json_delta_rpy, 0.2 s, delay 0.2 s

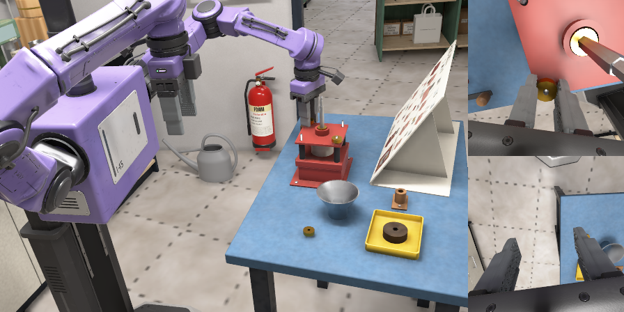R 340 -153 368, 0 0 -100, 0 100 0, 66. L 522 306 139, 1 0 -100, -53 -85 0, 24. Base. Camera 634 -855 710, -24 83 -50, 97 22 -11

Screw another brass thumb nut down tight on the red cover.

{"left": {"position": {"x": 0.0, "y": -0.2, "z": 0.5}, "rotation": {"roll": 0.0, "pitch": 0.0, "yaw": 23.4}, "grip": 0.38}}
